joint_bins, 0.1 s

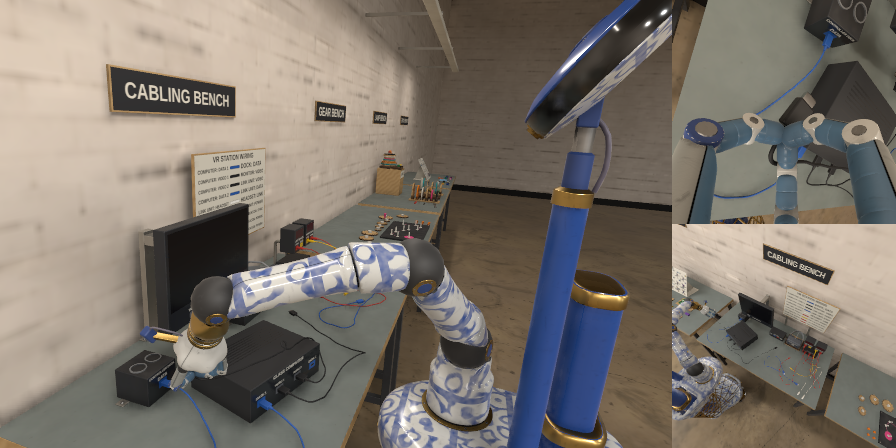R joints -71 42 -45 74 -4 63 134, 555 304 210, 44 -32 -84, -15 -95 28, 0, tips 0 -8 134, 5 3 131, -6 7 135. Torso joints 530. Base. Camera 92 884 702, 30 -92 -24, -94 -32 6

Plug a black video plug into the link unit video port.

128 128 128 128 128 128 128 47 128 128 128 128 128 128 128 128 128 128 128 130 128
